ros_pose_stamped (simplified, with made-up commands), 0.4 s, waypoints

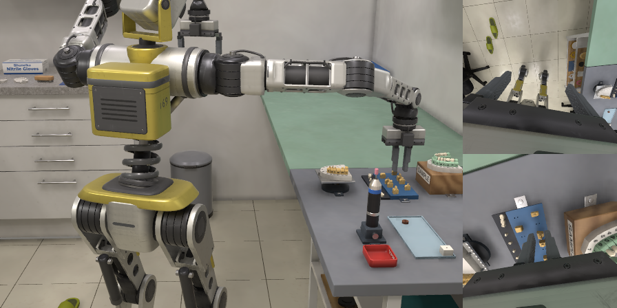R 368 -634 52, 0 1 -100, 33 -94 -1, 20. L 404 -3 334, 0 0 -100, 0 -100 0, 110. Base. Camera -1240 -626 612, 90 29 -32, 30 -95 0
right_pose: {position: {x: 0.3679, y: -0.6342, z: 0.0519}, orientation: {x: -0.986, y: -0.168, z: 0.001, w: 0.003}}
right_gripper: {position: 0.0197}
left_pose: {position: {x: 0.4037, y: -0.0025, z: 0.3343}, orientation: {x: 1.000, y: 0.001, z: 0.001, w: 0.001}}
left_gripper: {position: 0.1100}
base: {forward: 0.0000, left: 0.0000, turn_left: 0.000}

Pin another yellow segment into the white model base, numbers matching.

right_pose: {position: {x: 0.3682, y: -0.6344, z: 0.0276}, orientation: {x: -0.986, y: -0.169, z: 0.001, w: 0.001}}
left_pose: {position: {x: 0.4036, y: -0.0026, z: 0.3342}, orientation: {x: 1.000, y: 0.001, z: 0.001, w: 0.001}}
base: {forward: -0.0001, left: 0.0000, turn_left: 0.000}
